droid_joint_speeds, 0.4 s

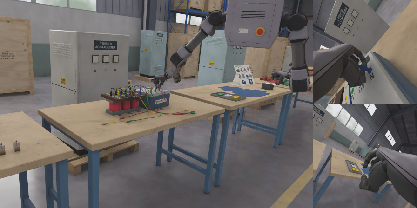R joints -3 13 113 63 -51 -45, 511 -170 284, 42 43 -80, 61 51 60, 10, tips 15 29 108, 22 64 110, 5 43 75, -11 40 66, -27 38 59. L joints -12 40 68 -18 -59 82, 289 725 142, -21 33 -92, -37 -90 -24, 0, tips 8 -37 107, 21 -54 110, 5 -45 61, -12 -44 55, -28 -40 51. Torso joints 711. Base. Camera -1607 -156 552, 88 40 -26, 43 -90 7

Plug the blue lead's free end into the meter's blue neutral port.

[0.00, 0.01, 0.00, 0.00, 0.00, 0.00, 0.90, 0.000, 0.000, 0.000, 0.000, 0.000, 0.000, 0.000, 0.000, 0.000, 0.000, 0.000, 0.000, 0.000, 0.000, 0.000, 0.01, -0.03, -0.05, -0.03, 0.04, 0.00, 1.00, 0.000, 0.000, 0.000, 0.000, 0.000, 0.000, 0.000, 0.000, 0.000, 0.000, 0.000, 0.000, 0.000, 0.000, 0.000, -0.001, 0.000, 0.000, 0.000]
